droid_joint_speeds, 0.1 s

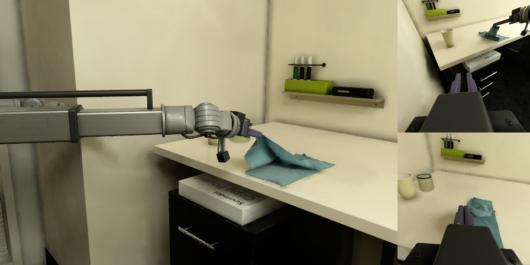R joints 32 164 164 63 -44 -70, 892 -519 849, 94 15 -32, 16 -99 0, 2. L joints -27 16 16 -1 -24 1, 629 -125 828, 82 -41 -41, -45 -89 0, 13. Torso joints 436. Camera 149 -1140 1068, 63 74 -22, 76 -65 0

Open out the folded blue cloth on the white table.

[-0.31, -0.069, -0.069, -0.83, 0.32, 0.83, 0.93, 0.00, 0.000, 0.000, 0.00, 0.00, 0.00, 0.83, 0.000]
